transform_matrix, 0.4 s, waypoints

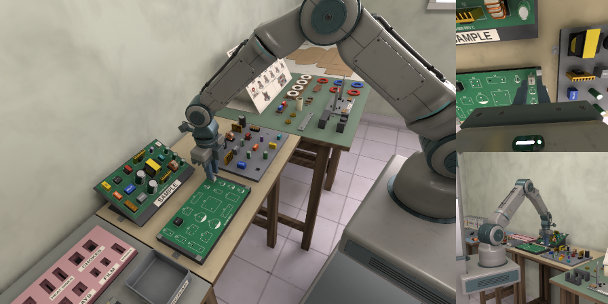R 567 253 853, 0 0 -100, 22 -98 0, 19. Base. Camera 99 608 1398, 57 -53 -63, -73 -68 -9
matrix: 0.975 0.220 0.003 0.567 0.220 -0.975 0.002 0.253 0.003 -0.002 -1.000 0.853; gripper: 0.019
base: 0.000 0.000 0.000

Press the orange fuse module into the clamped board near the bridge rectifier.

matrix: 0.871 0.491 0.004 0.566 0.491 -0.871 0.003 0.213 0.005 0.000 -1.000 0.876; gripper: 0.022
